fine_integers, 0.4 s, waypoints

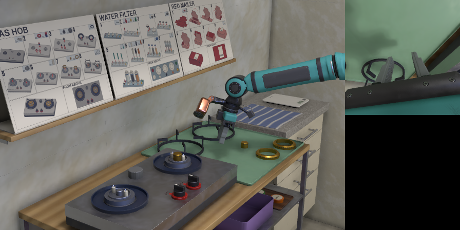R 736 170 101, 22 15 -97, -53 84 1, 42. Camera -75 1906 831, 49 -81 -31, -86 -51 0
73568,17043,10071,-8027,27728,1167,4206

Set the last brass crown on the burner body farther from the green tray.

70678,-1530,5103,-7563,26284,1634,4206
